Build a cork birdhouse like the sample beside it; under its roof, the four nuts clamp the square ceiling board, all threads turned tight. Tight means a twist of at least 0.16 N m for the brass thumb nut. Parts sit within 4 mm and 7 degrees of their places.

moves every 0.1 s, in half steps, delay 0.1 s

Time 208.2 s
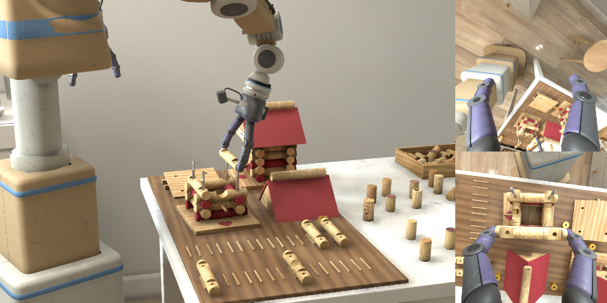C516 R501619664464593489469500595113t500435647i500565647e500523634 L410589753500600500569500573126t500575646i500426647e372492778

hold
hold
hold
R497512498
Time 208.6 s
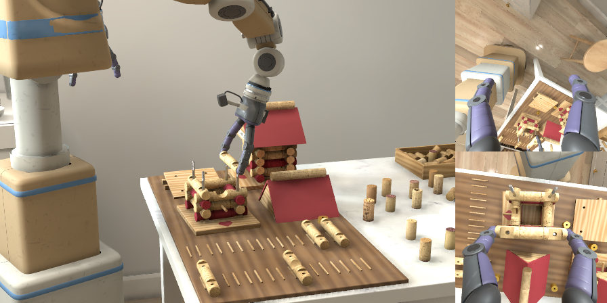C516 R501620664464593489469500595113t500435647i500565647e500524634 L410589753500600500569500573126t500575646i500426647e372492778

R497526498
R496536495
R496540495
R498536496
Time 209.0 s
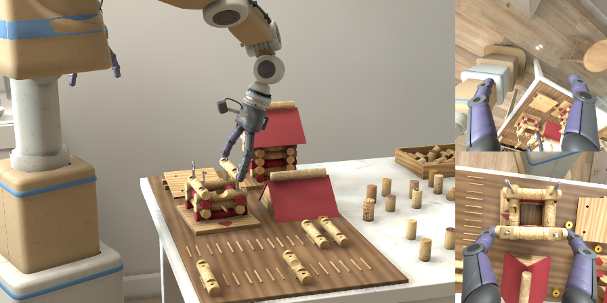C516 R501627664464593489469500595113t500435647i500565647e494531639 L410589753500600500569500573126t500575646i500426647e372492778

R497524498
R497516498
R496510495
R496506495
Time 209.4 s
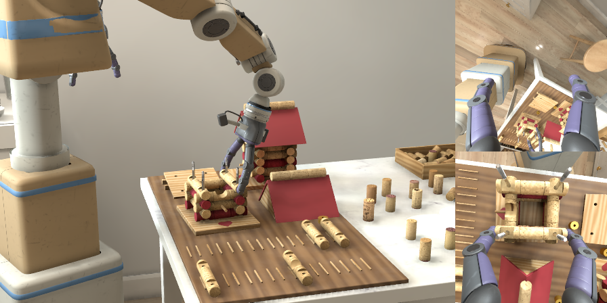C516 R501632664464593488470501595113t500435647i500565647e489535641 L410589753500600500569500573126t500575646i500426647e372492778

hold
hold
hold
R496498495
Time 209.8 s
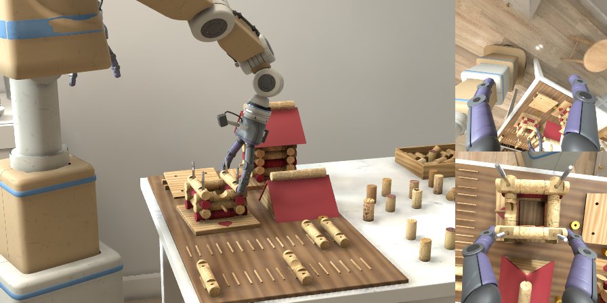C516 R501632664465593488469501595113t500435647i500565647e489535641 L410589753500600500569500573126t500575646i500426647e372492778

R496494495
R496494495
R496496495
R495496496
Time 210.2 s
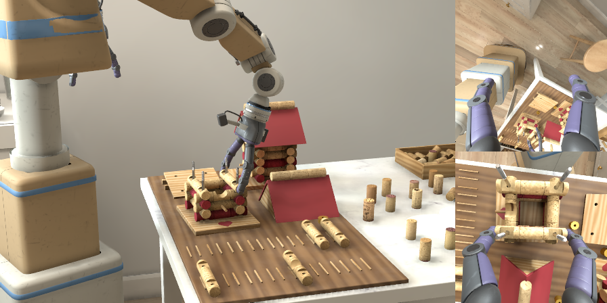C516 R501632664464593488469500595113t500435647i500565647e490534641 L410589753500600500569500573126t500575646i500426647e372492778

R497496498
R500498497
hold
R499498494
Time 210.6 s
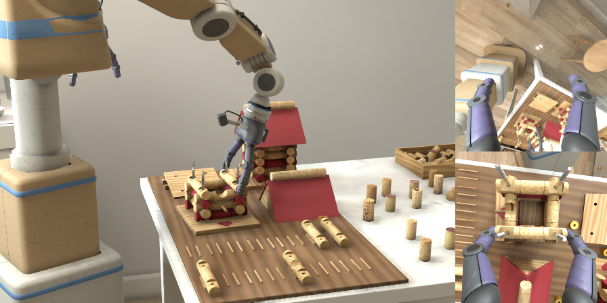C516 R501632664464593488469500595113t500435647i500565647e490534641 L410589753500600500569500573126t500575646i500426647e372492778

R498498493
R495498494
hold
R495498496
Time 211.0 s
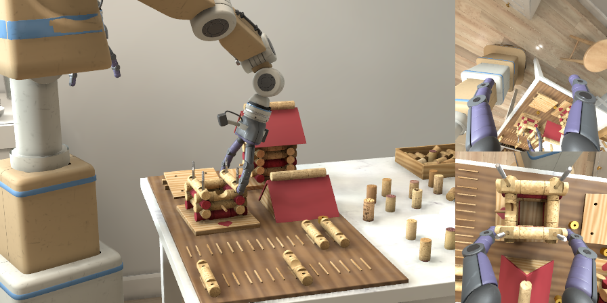C516 R501632664464593488469500595113t500435647i500565647e490534641 L410589753500600500568500573126t500575646i500426647e372492778

R497498498
R498500496
R499500494
hold
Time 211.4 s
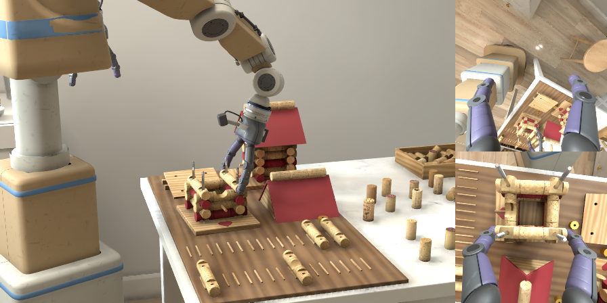C516 R501632664464593488469500595113t500435647i500565647e489534641 L410589753500600500569500573126t500575646i500426647e372492778

R498500493
hold
R496502495
R496504495
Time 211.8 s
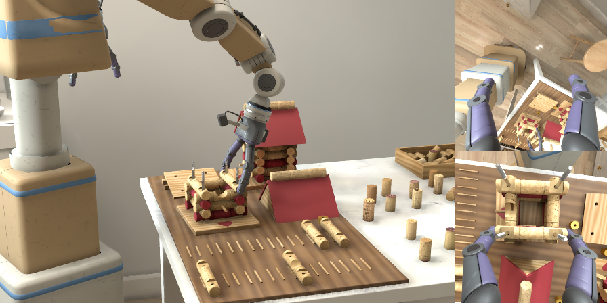C516 R501632664464593488469500595113t500435647i500565647e489534641 L410589753500600500569500573126t500575646i500426647e372492778

R496506495
hold
hold
R496498495
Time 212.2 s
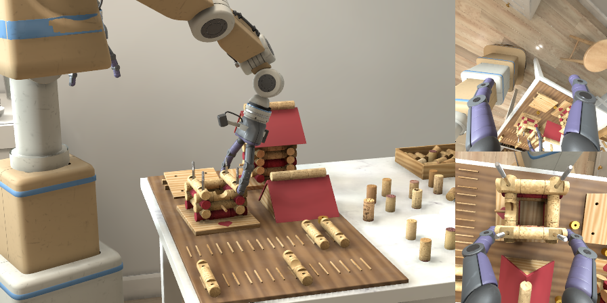C516 R501632664464593488469501595113t500435647i500565647e489535641 L410589753500600500569500573126t500575646i500426647e372492778

R496494495
R498494496
R500496497
Rt500537501i500442495
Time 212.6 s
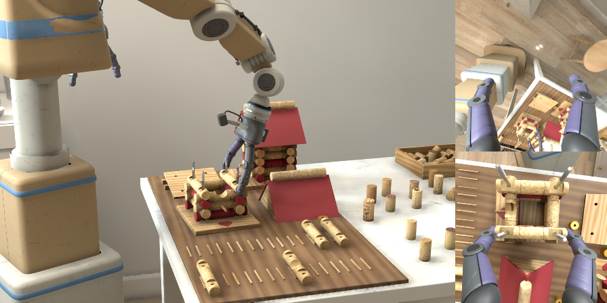C516 R501632664464593488469500595113t500435647i500565647e490534641 L410589753500600500569500573126t500575646i500426647e372492778

R494496498
R494496495
R493496492
R497498490
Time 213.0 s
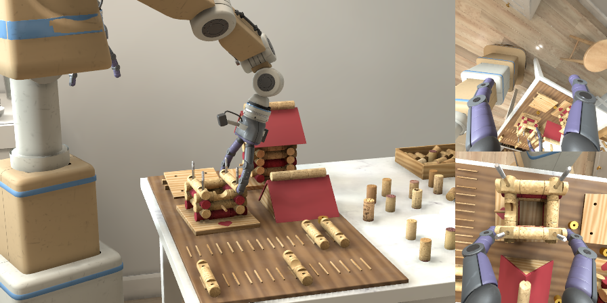C516 R501632664464593489469500595113t500435647i500565647e490534640 L410589753500600500569500573126t500575646i500426647e372492778

R499498492
R499496494
R500496497
R498496499
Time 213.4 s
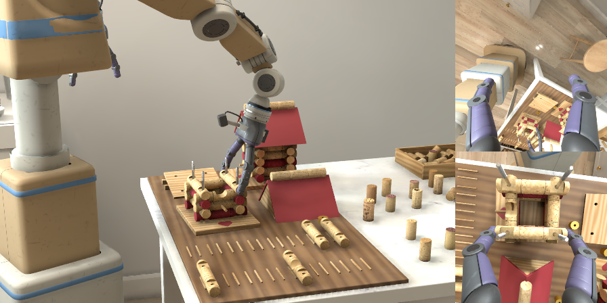C516 R501632664464593489469500595113t500435647i500565647e490534641 L410589753500600500569500573126t500575646i500426647e372492778

R494498498
R494498495
R494496491
R497496490
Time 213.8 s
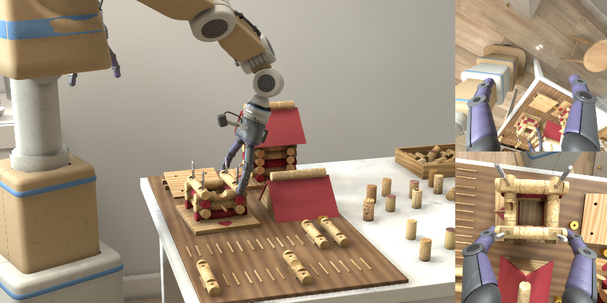C516 R501632665464593489469500595113t500435647i500565647e490534641 L410589753500600500569500573126t500575646i500426647e372492778

R499496492
R499498494
R497498498
R497500498
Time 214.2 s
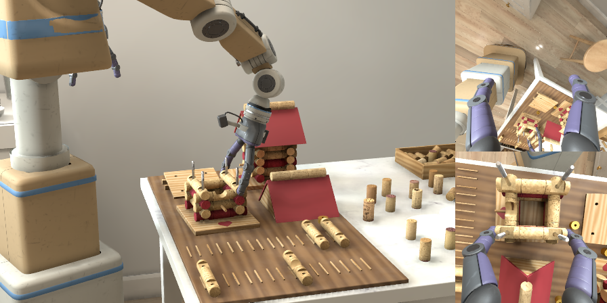C516 R501633664464593489469500595113t500435647i500565647e489535641 L410589753500600500569500573126t500575646i500426647e372492778

R496502495
R496500495
hold
hold
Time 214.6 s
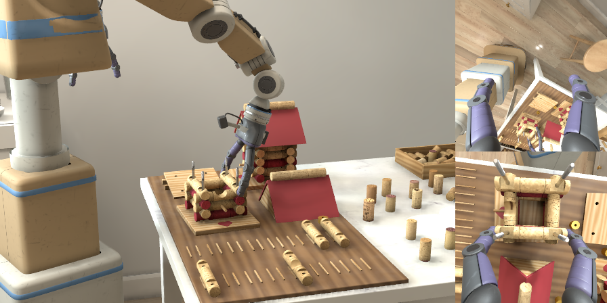C516 R501633664464593489469500595113t500435647i500565647e489535641 L410589753500600500569500573126t500575646i500426647e372492778

Rt500528502i500455500
Rt500509502i500485503
Rt500499500i500501500
Rt500497500i500503500
Rt500496500i500504500
hold
Rt500498500
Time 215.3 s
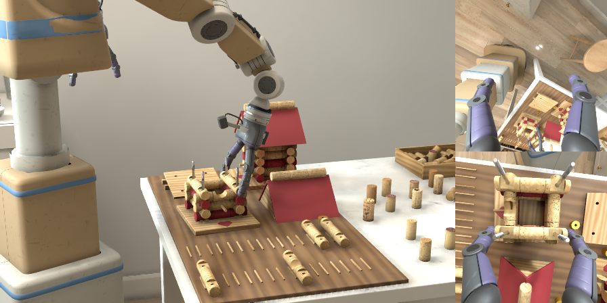C516 R501633664464593489469500595123t500430646i500569647e489536641 L410589753500600500569500573126t500575646i500426647e372492778

Rt500499500i500501500
hold
Ri500501500
R496492495
R496472495
R496446489
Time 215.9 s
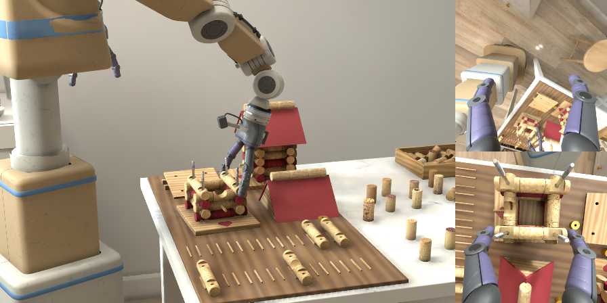C516 R501631664464593489470500595126t500428646i500571647e490534640 L410589753500600500569500573126t500575646i500426647e372492778

R494424478499500502500
R494408468499500502500e578432426
R491436438e571444405
R483476405500502500500e557474390
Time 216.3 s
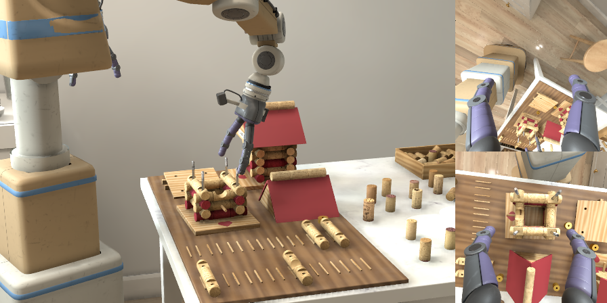C516 R501617658465593489470500595126t500428646i500571647e506521624 L410589753500600500569500573126t500575646i500426647e372492778

R479508387499504502500
R482524384
R482530384499502502500
R483530390499504502500
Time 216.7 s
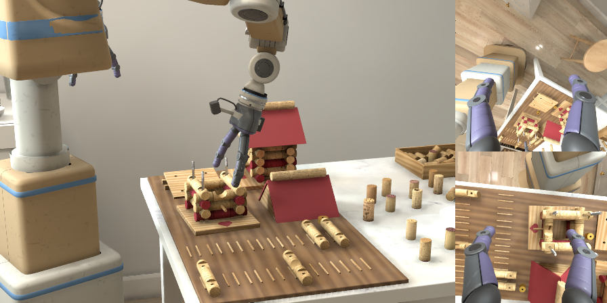C516 R497621635465593489472500596126t500428646i500571647e512523600 L410589753500600500568500573126t500575646i500426647e371492778

R483530390
R484530391500502500500
R484530391500502500500
R484528391500502500500
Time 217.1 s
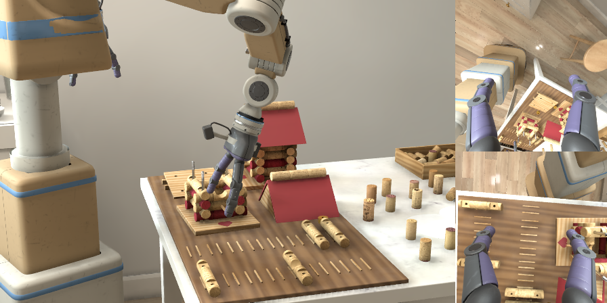C516 R494628611464593490474500596126t500428646i500571647e510525581 L410589753500600500569500573126t500575646i500426647e372492778

R484528391500504500500
R484530391
R483528395500502500500
R484526401500502500500
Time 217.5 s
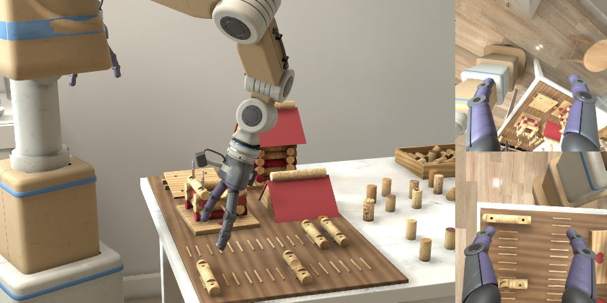C516 R491635588464593491476500597126t500428646i500571647e505525565 L410589753500600500569500573126t500575646i500426647e372492778

R488524426
R492524454
R496514479
R496504495
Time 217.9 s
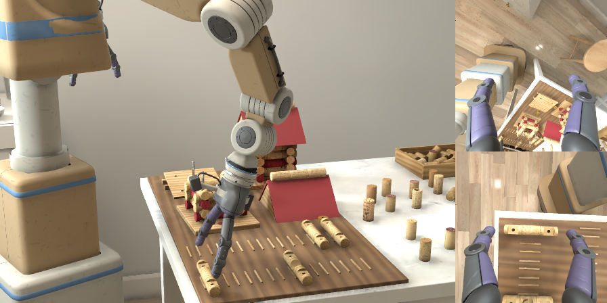C516 R489640576463593491476500597126t500428646i500571647e502526560 L410589753500600500568500573126t500575646i500426647e372492778

hold
hold
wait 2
R500498503
R501498506
